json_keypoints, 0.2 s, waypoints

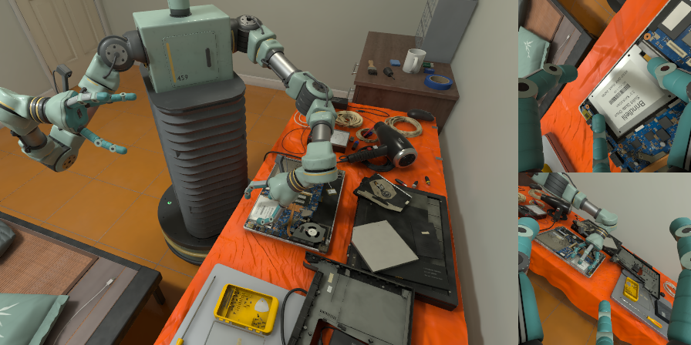R 378 -248 330, 42 90 -7, 91 -42 -4, 142, tips 0 -82 147, 71 41 147, -71 41 147. L 529 41 44, -43 -45 -78, -43 86 -26, 85, tips 0 59 146, 36 -21 146, -39 -32 146. Camera 1039 -200 684, -67 31 -68, 42 91 0
{"right": {"points": [327.5, -356.4, 338.4, 304.7, -213.5, 333.1, 451.4, -282.2, 327.1], "thumb": [0.0, -81.8, 146.7], "index": [70.7, 40.8, 146.7], "middle": [-70.7, 40.8, 146.7]}, "left": {"points": [580.7, 95.4, 138.0, 506.3, 86.1, 30.7, 551.7, -4.0, 58.0], "thumb": [0.0, 58.7, 146.1], "index": [36.1, -20.6, 146.1], "middle": [-38.9, -32.1, 145.9]}}

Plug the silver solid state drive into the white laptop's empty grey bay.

{"right": {"points": [329.0, -356.1, 338.1, 306.2, -213.2, 332.7, 452.9, -282.0, 326.7]}, "left": {"points": [579.4, 96.7, 121.3, 508.9, 79.6, 16.5, 545.8, 5.4, 39.0], "thumb": [0.0, 45.2, 146.1], "index": [26.8, -15.4, 144.0], "middle": [-30.4, -17.1, 144.9]}}
